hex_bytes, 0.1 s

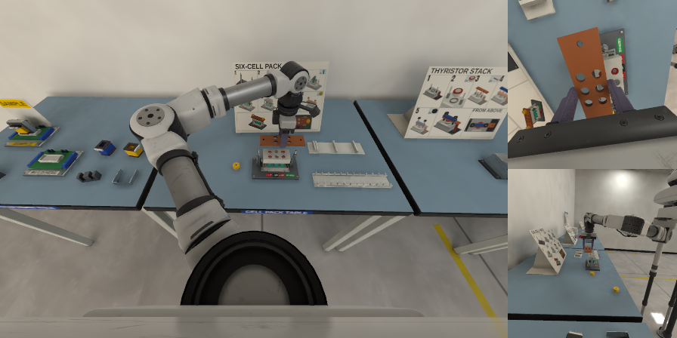R 106 452 481, 0 100 0, -2 0 -100, 52. Base. Head 0 53. Camera 1408, 0 80 60, 100 0 0

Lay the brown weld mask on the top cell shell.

7C38728078008008009F5800800800800800
